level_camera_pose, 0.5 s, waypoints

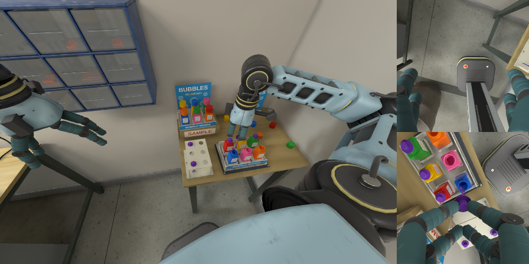R 132 366 306, -1 100 1, -30 0 -95, 7, tips 19 -11 131, 19 12 131, -19 6 130, -19 -6 130. L -306 260 181, 0 100 0, 89 0 46, 112, tips 19 66 131, 19 -66 131, -19 -66 131, -19 66 131. Base. Camera 577, 0 76 65, 100 0 0
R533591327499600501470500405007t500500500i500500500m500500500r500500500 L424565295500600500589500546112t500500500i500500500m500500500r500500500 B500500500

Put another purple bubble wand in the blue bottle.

R534601326499600498470498405000t500508497i500486494m500489494r500511495 L423565295
